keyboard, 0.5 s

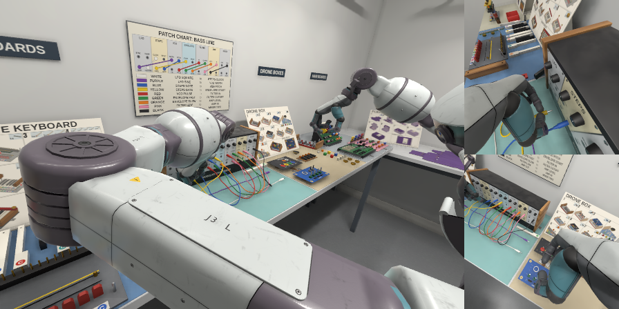R 421 216 871, 2 96 -27, -70 21 68, 8, tips 24 38 133, 26 78 135, 9 54 93. L -120 393 701, 4 88 46, 72 -35 60, 0, tips 25 -45 133, 28 -68 136, 9 -56 79. Base. Camera 450, 3 36 93, 100 -7 0

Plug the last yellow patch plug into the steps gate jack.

R> x1 L> a12 r1 w14
